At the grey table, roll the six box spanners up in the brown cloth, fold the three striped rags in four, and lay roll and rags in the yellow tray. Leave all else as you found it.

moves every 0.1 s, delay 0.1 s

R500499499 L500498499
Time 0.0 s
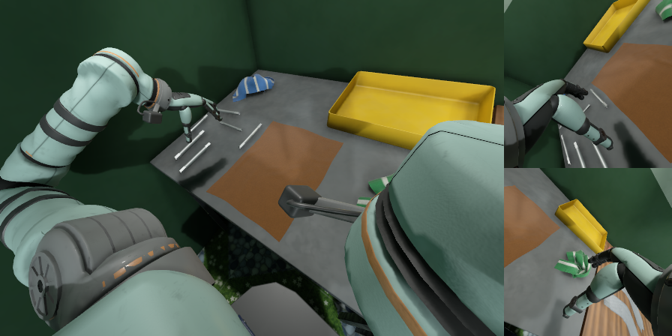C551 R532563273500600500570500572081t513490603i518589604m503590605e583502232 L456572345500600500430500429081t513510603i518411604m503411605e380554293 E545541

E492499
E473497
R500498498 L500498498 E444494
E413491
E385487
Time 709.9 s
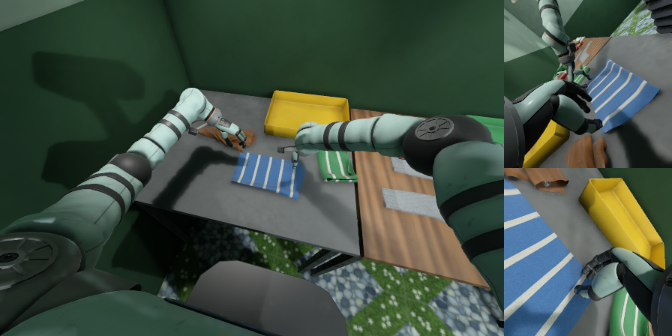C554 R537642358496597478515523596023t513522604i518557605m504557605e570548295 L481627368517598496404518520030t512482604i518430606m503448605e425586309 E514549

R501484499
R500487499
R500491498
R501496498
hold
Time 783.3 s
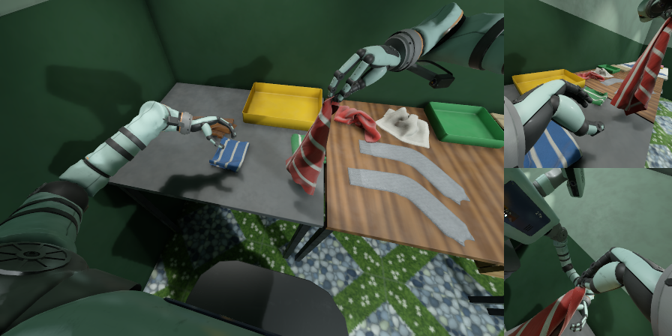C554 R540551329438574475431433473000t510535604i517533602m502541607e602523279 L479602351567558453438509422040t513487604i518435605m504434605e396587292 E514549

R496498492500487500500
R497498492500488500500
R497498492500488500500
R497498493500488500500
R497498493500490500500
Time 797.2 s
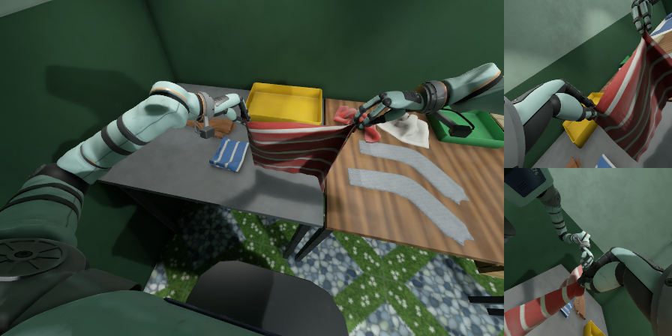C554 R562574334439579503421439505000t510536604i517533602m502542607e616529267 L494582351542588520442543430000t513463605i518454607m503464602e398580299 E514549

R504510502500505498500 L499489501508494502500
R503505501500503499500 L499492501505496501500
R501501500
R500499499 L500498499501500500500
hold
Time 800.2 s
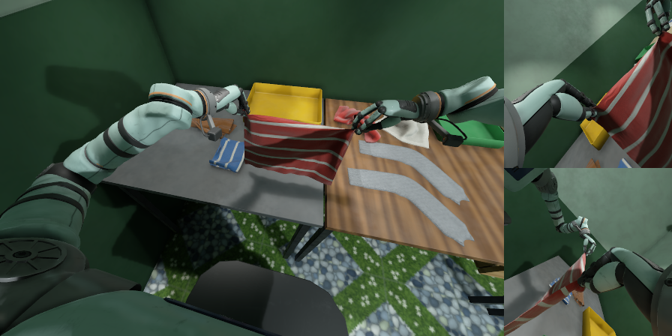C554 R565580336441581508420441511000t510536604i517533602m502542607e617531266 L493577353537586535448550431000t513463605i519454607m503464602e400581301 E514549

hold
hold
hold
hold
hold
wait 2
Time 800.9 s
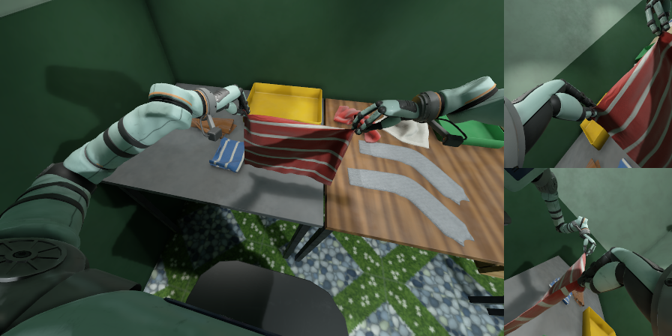C554 R565580336441581508420441511000t510536604i517533602m502542607e617531266 L493577353537586535448550431000t513463605i519454607m503464602e400581301 E514549

hold
hold
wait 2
R500500500 L499500501
R500503503 L499503503
R500506507 L500506507
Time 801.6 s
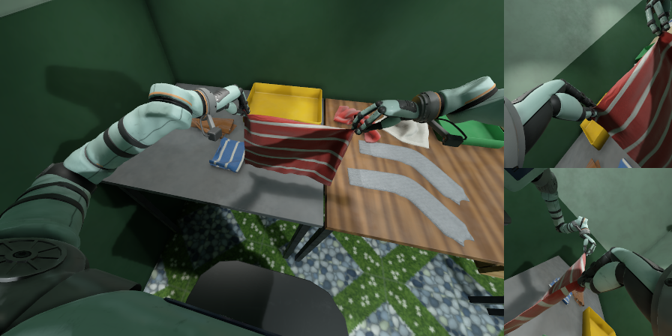C554 R565580336441581508420441511000t510536604i517533602m502542607e617531266 L493578353537586535448550431000t513463605i519454607m503464602e400582301 E514549

R500509510 L500508510
R500512512 L499510512
R499513512 L499512512
R499515509500501499500 L499514509
R499515505500501498500 L499515505499501501500
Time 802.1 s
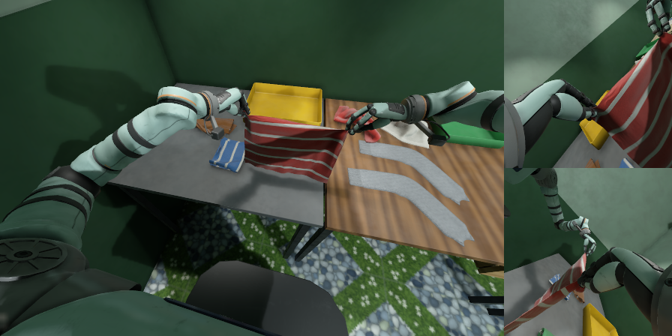C554 R565586342441581507420441511000t510536604i517533602m502542607e613537272 L493583359537586534448550431000t513463605i519454607m503464602e401584300 E514549

R499515499 L498515500499502501500
R499515495500500498500 L498514495499502501500
R498513489500500497500 L497513490499502501500
R497510485 L496510486500502500500
R496507482500500498500e506495493 L496507482500502500500
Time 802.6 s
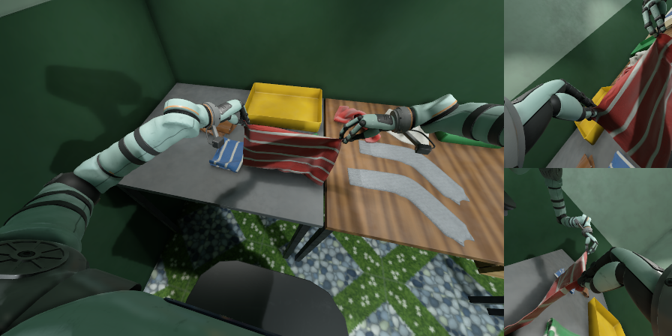C554 R564596342444583507418444512000t510536604i517533602m502542607e613541273 L492592358537588532445548432000t513463605i519454607m503464602e400587297 E514549

R495506480500500498500e506493493 L496506480499502501500
R495505480500500498500 L495506480
R496506480 L495506481499501500500
R496508481500500499500 L495508482499502501500
R496510483499500498500 L496510482499502501500
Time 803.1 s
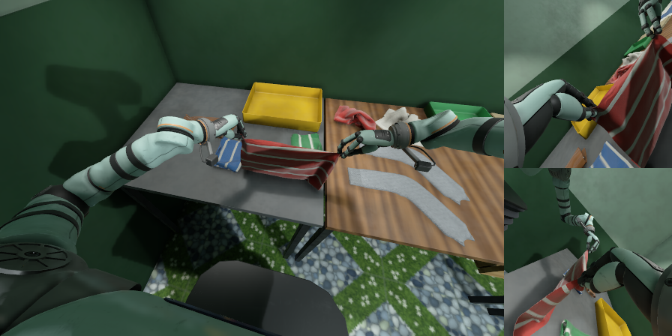C554 R562600332447584508416446512000t510536604i517533602m502542607e617538268 L490597349537588530442547433000t513463605i519454607m503464602e395589290 E514549

R496511483 L496511483
R496512483500500499500 L496512484499502500500
R497512484500500499500 L496512485
R497512485500500498500 L496513484499501501500
R496513484 L496513484500502501500
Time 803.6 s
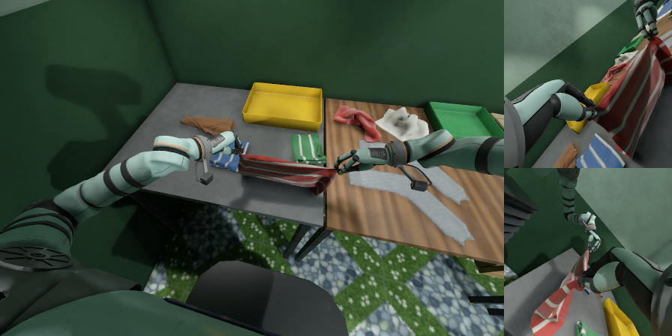C554 R559608322449586507415449513000t510536604i517533602m502542607e621539264 L488605339537589527440545434000t513463605i519454607m503464602e391593281 E514549

R496513484500500499500 L496513485500502501500
R497513484499500498500 L497513484
R497513484 L497513484499501500500
R497512484500500499500 L496513485499502500500
R497512485500500499500 L496513485
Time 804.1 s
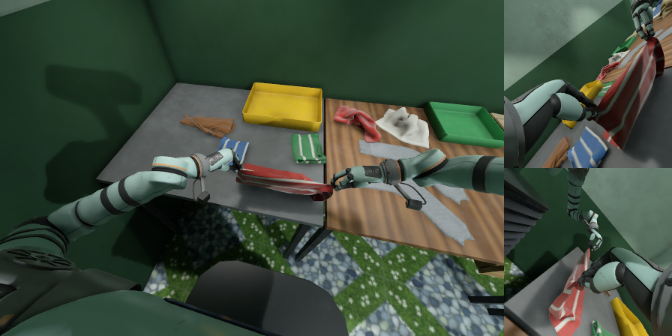C554 R557616315451587507414451513000t510536604i517533602m502542607e623542261 L486612331536590526438544435000t513463605i519454607m503464602e389595275 E514549

R496512486 L496512486499501501500
R497510487500500499500 L497510487
R498507491 L498507490
R499504494500500499500 L498504494500501500500
R499501496
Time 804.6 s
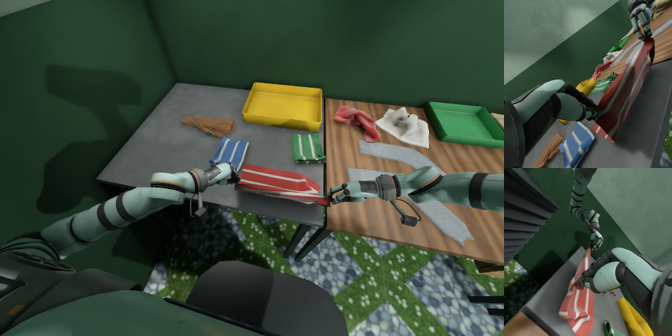C554 R556622308453588507413452513000t510536604i517533602m502542607e624545259 L485619325536590524436543436000t513463605i519454607m503464602e388597268 E514549

hold
hold
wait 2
R500499498 L500499498
R500499496500499500500
R499499494 L499498498
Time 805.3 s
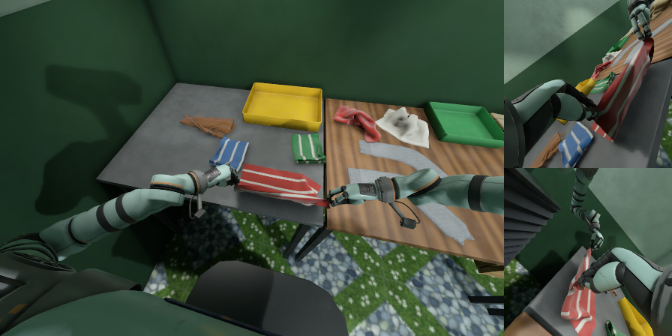C554 R556623307453588507413453513000t510536604i517533602m502542607e624545259 L484620324536590524436542436000t513463605i519454607m503464602e387597267 E514549

R498499492 L499498497499501501500
R497499489
R497499488500499500500 L499499497
R496499488 L499499497499501501500
R497499489500499500500 L499499497
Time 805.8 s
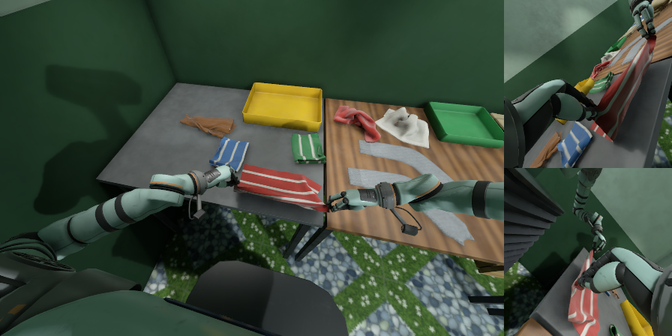C554 R554623303453588506413453512000t510536604i517533602m502542607e625545257 L484620323535591523435541436000t514463605i519454607m503464602e387596267 E514549

R497499489 L499499497
R497499489500499500500 L500498497500501500500
R497499489 L500498497499502501500
R497499490
R498499493500499500500 L499499498
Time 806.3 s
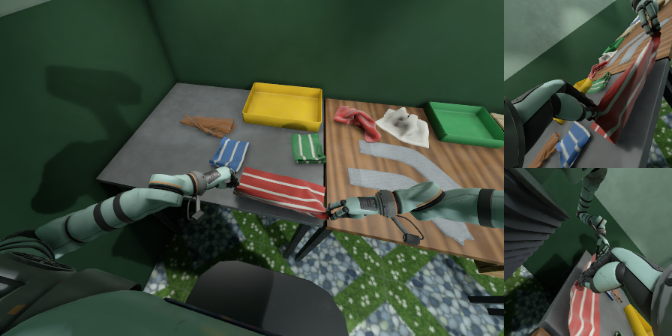C554 R553623297453588506413453510000t510536604i517533602m502542607e627545255 L484620322534592521433539437000t514463605i519454607m503464602e386594269 E514549

R499499496
R499499497
hold
hold
hold
R501499502500499499500 L501499502500500501500
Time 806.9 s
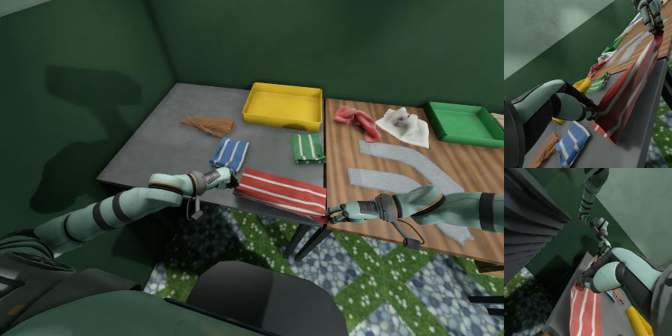C554 R552624295453588505413452509000t510536604i517533602m502542607e627545254 L484620322534592520433539437000t514463605i519454607m503464602e386594269 E514549

R502500505500498499500 L502500505499499502500
R503502510500497500500 L503501509498498502500
R504503514500496500500 L504502513497498503500
R505503517500496500500e490502517 L505502517496497505500
R506504519500495500500 L505503519496497505500
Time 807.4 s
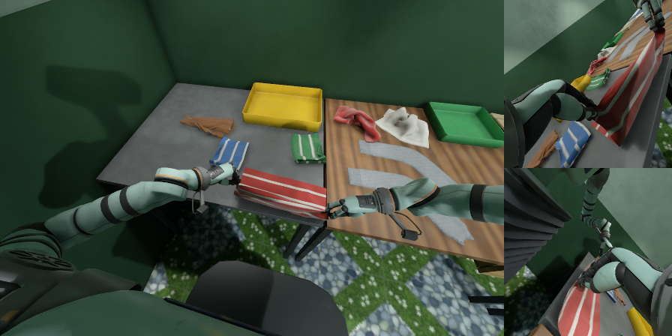C554 R552624299453588503412453505000t510536604i517533602m502542607e624545258 L484620325530594518433535434000t514463605i519454607m503464602e387594272 E514549

R505505519500494500500 L506504518496497505500
R505505517500494500500 L506505517496496506500
R505506516500495499500 L505507517496496506500
R504507516501495499500 L506509517495497505500
R504508515501495500500 L505510517495497506500
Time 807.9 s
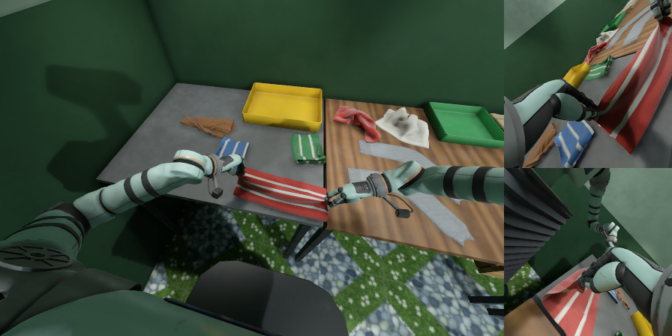C554 R557629310453588497412453496000t510536604i517533602m502542607e618550268 L488625336519597512434521428000t514463605i519454607m503464602e397596285 E514549

R504508515500495500500 L505511516495497506500
R504508514500495499500 L505512515494497506500
R504509513500494499500 L505513514494496506500
R503510512501494500500 L504514512495496506500
R503511511501495500500 L504515511495497506500
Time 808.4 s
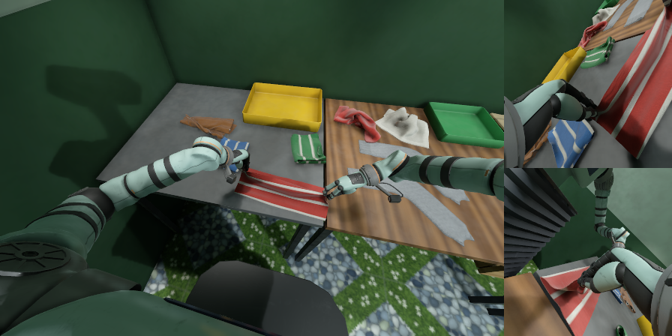C554 R559634318454588492413453487000t510536604i517533602m502542607e610557276 L491633345508600501438506422000t514463605i519454607m504465602e406596294 E514549

R503510510500495500500 L504514510494497505500
R502508508500495500500 L503512509495497505500
R501505506501497499500 L502508506497498504500
R500503503500498499500 L502505503498499502500
hold
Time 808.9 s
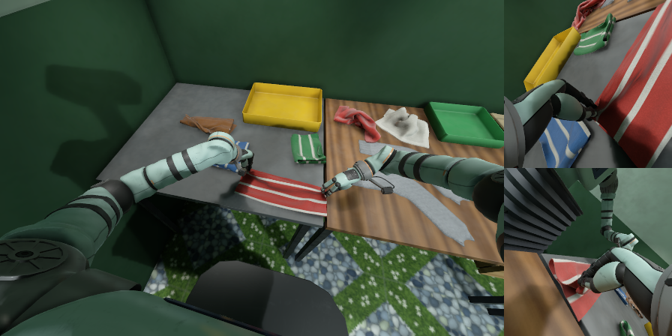C554 R560640324454588488415453478000t510536604i517533602m502542607e599567281 L492641351498600491442491419000t514463605i519454607m504465602e415597299 E514549

hold
R500498499
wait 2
R499498498 L499499500
R499497497 L499500500499499501500
R499496495 L500501500
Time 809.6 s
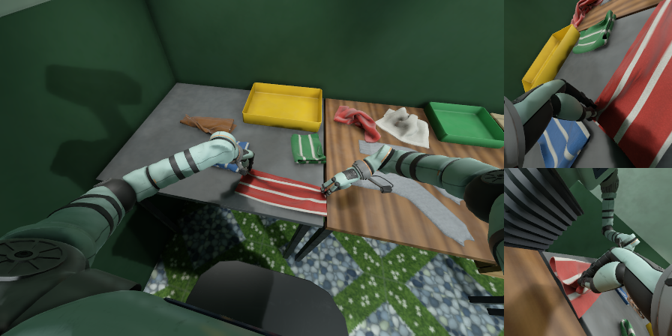C554 R560640324455588487415453478000t510536604i517533602m502542607e599567281 L492642351498600491442491419000t514463605i519454607m504465602e415597299 E514549

R499496494 L501502501499500501500
R499496494 L500502501498500501500
R498496493 L500502501498500501500
L500501500499500501500
R499497496 L500500500499500501500
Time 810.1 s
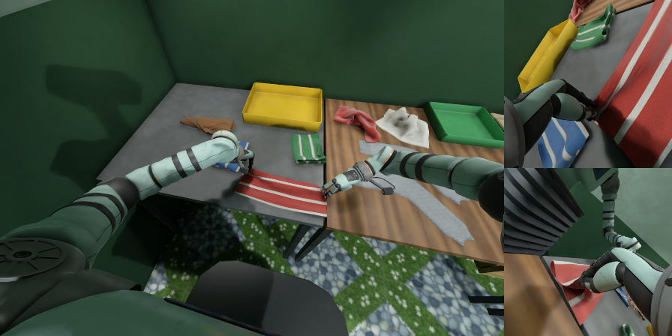C554 R560639322455588488414453478000t510536604i517533602m502542607e602564280 L492643352496599488443487419000t514463605i519454607m504465602e417597300 E514549

hold
hold
hold
Rt503515493i499495497m502497497
Rt498484501i500508502m502509500
